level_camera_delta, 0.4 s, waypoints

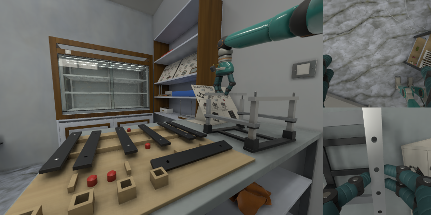R 320 -19 590, 3 100 3, -34 -2 94, 15, tips 0 -16 145, 12 16 146, -12 16 146. L -614 -169 -143, -19 97 18, 70 0 71, 126, tips 0 75 145, 12 -74 147, -12 -74 147. Base. Head -46 6. Camera 186, 0 10 100, 100 0 0

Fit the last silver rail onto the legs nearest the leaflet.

R499509500500500500485t500513494i500489496m500489496 L500500500 B500500500 E500501
